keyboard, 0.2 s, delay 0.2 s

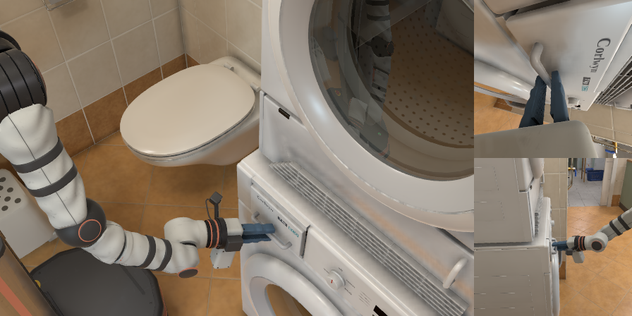R 49 1029 631, 92 31 24, 26 -94 22, 14. Camera 1776, -2 77 64, 100 2 0

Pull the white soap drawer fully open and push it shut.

> a2 s1 z41
